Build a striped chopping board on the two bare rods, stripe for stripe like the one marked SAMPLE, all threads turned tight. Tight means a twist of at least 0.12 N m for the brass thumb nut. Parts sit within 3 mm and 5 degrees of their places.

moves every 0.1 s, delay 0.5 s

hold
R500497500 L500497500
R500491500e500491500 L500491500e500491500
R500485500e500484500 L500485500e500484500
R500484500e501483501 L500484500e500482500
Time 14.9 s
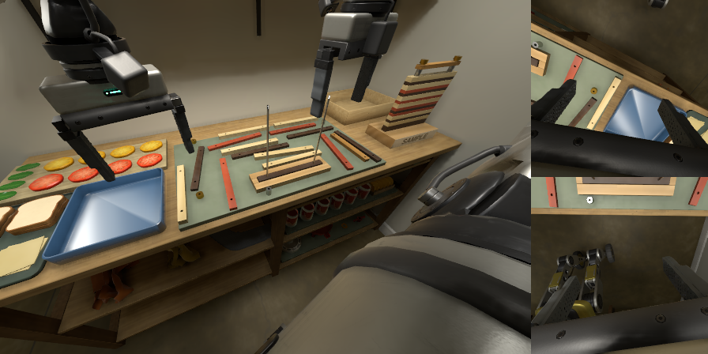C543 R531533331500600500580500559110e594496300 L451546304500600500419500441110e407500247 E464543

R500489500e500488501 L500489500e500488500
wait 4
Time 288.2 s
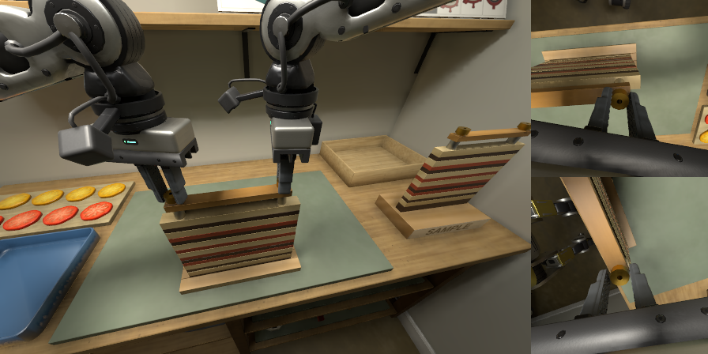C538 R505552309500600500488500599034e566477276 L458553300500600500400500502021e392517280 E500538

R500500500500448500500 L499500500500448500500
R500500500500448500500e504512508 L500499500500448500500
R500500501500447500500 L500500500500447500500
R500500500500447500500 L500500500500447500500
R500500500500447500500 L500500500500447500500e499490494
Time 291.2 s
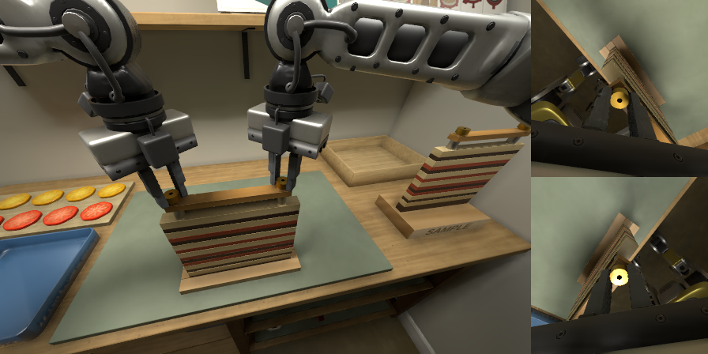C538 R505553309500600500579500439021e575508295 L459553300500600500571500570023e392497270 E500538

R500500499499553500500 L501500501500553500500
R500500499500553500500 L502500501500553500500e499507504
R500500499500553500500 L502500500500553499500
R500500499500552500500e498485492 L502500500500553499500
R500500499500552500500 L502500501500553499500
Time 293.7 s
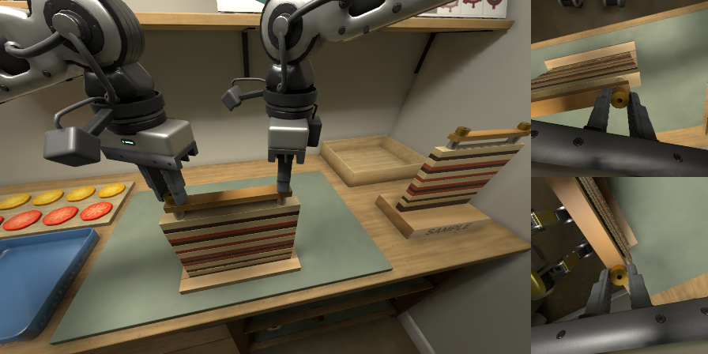C538 R505553309500600500507500600024e566478276 L459553300500600501402500521025e392518281 E500538

R500500500500451500500 L500500500500451500500e499491495
R500500501500451500500 L500500500500451500500
R500500500500451500500 L500500500500450500500
R500500500500451500500e504511507 L500500500500450500500
R500501500500450500500 L500500500500451500500
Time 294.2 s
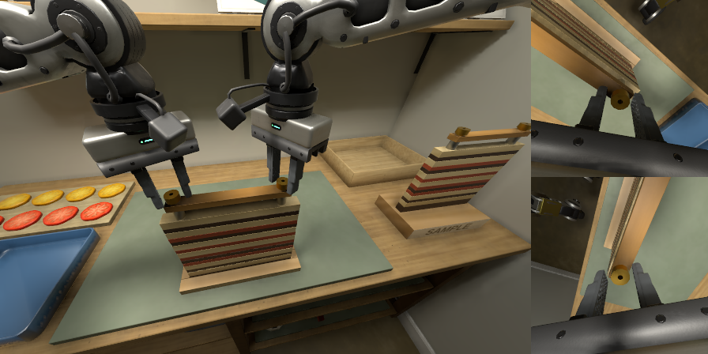C538 R505553309500600500419500559034e572486283 L459553300500600500431500428034e391513279 E500538

R500501500500450500500 L500500499500451500500e499491495
R500500500500451500500 L500500500500451500500
R500500500500451500500 L500499500500451500500
R500500500500451500500 L500500500500450500500
R500500500500457500500e502508504 L500500500501457500467e500491495
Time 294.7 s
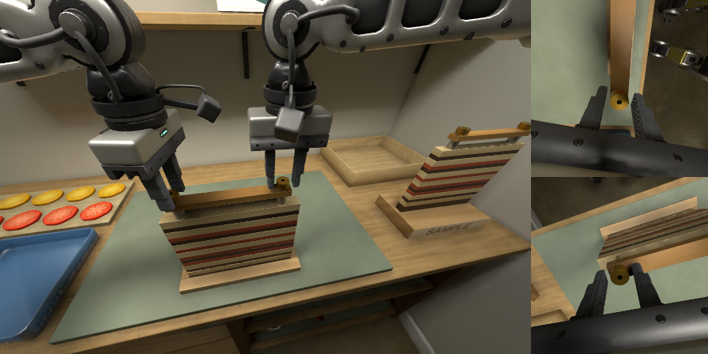C538 R505552309500600500402500479034e573492287 L459553300500600500508500400034e391509277 E500538

R500500500500490500500 L500500500501490500500
R500500499500525500500 L500500499500525500500
R500500500500540500500 L500500500500540500500
R500500500500542500500 L500500500500543500500
R500500500500540500500 L500500500500540500500e500504502
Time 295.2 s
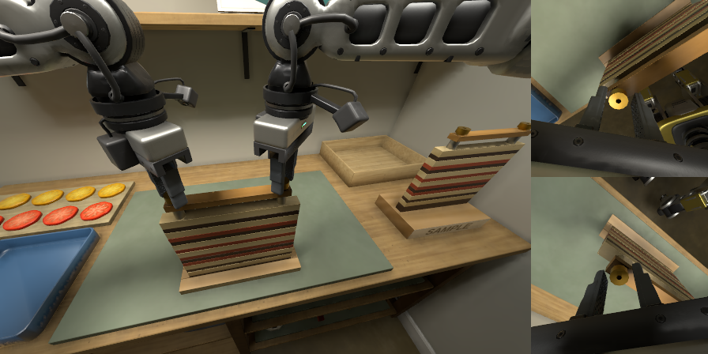C538 R505552309500600500458500409034e575499291 L459553300500600500585500447034e391505275 E500538

R500500500500537500466e498488493 L500500500500537500500
R500500500500536500500 L500500500500535500500
R500500500500535500500 L500500500500535500500
R500500500500535500500 L500500500500535500500
R500499500500533500500 L500499500500533500500
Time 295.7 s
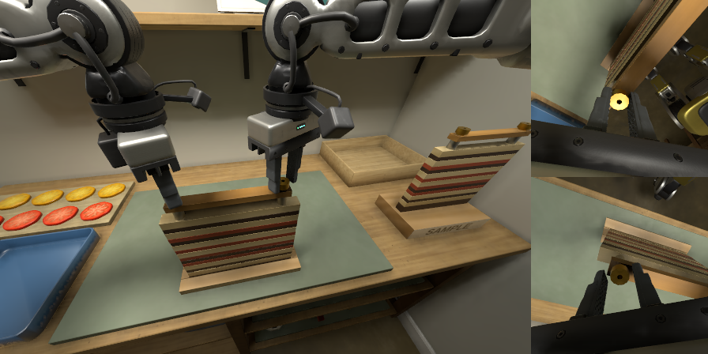C538 R505552309500600500420500440034e574497289 L459553300500600500549500413023e391507276 E500538

R500499500500521500500 L500499500500521500500
hold
hold
hold
hold
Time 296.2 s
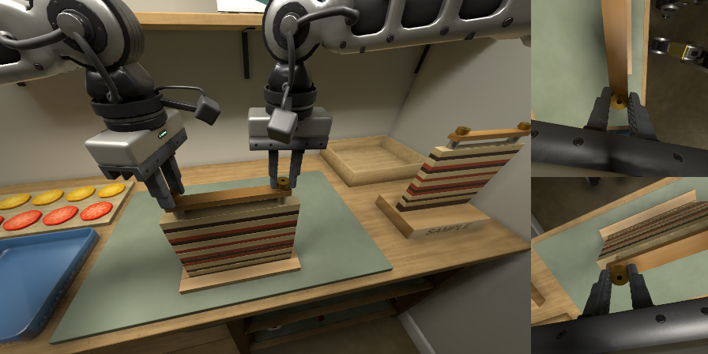C538 R505552309500600500400500502023e573491286 L459553300500600500485500401023e391510277 E500538

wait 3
R500499500500512500500 L501498500500511500500
R500499500500521500500 L501498500500520500500
R500499499500516500500 L500499500500515500500
hold
L500499500
R501499500
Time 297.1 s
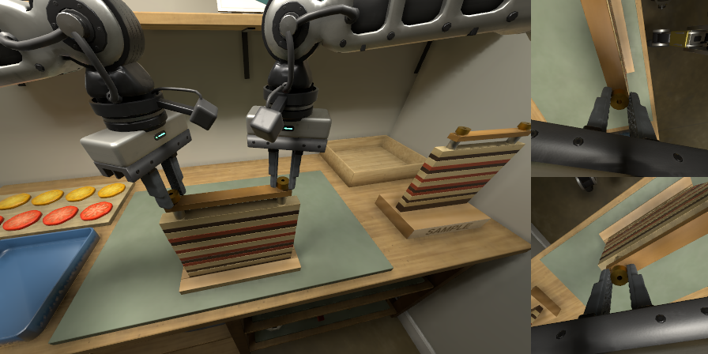C538 R505552309500600500401500515021e573490286 L459553300500600500471500404023e391511278 E500538

L500499500500502500500e500496498
L500499500500510500500
L500499500500518500500
L500499500500515500500
hold
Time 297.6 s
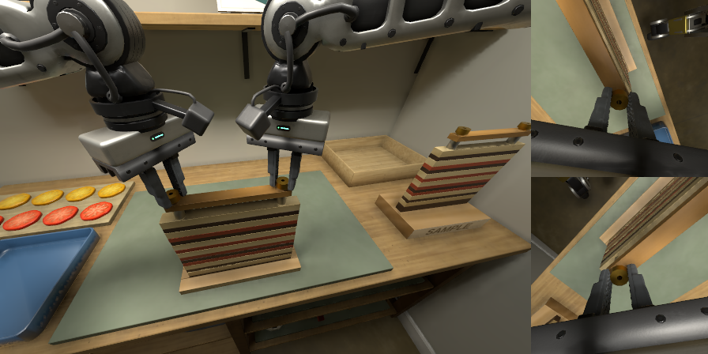C538 R505552309500600500405500532022e572489285 L459553300500600500455500411022e391512278 E500538

hold
L500499500501511500500
L500499500501520500500
L501499500500515500500
L501499500500507500500
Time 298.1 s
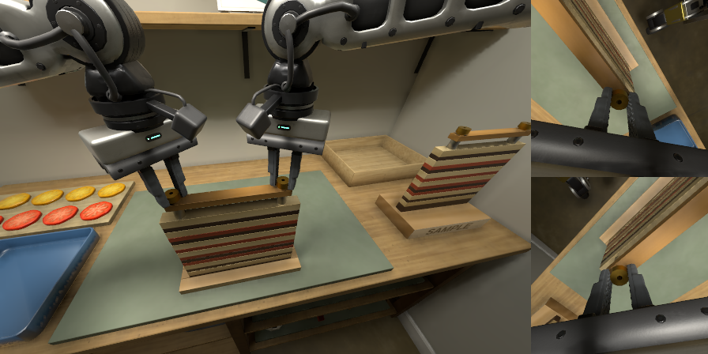C538 R505552309500600500405500532022e573489285 L459553300500600500439500421021e391512278 E500538

hold
hold
R500499500500501500516 L501499500500501500516
hold
hold
